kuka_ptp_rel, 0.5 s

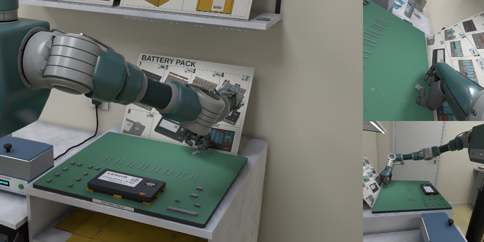R joints 60 34 -60 46 99 -65 -71, 659 -223 28, -1 0 -100, 39 92 0, 12, tips 17 28 106, 17 66 108, 6 43 74, -10 40 66, -22 39 60. Torso joints 774. Base. Camera -780 -726 677, 88 34 -34, 37 -93 4

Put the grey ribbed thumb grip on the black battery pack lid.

PTP_REL {A1 -0.28, A2 0.04, A3 0.27, A4 -0.63, A5 0.16, A6 -0.08, A7 -0.86}
GRIP(12.4)
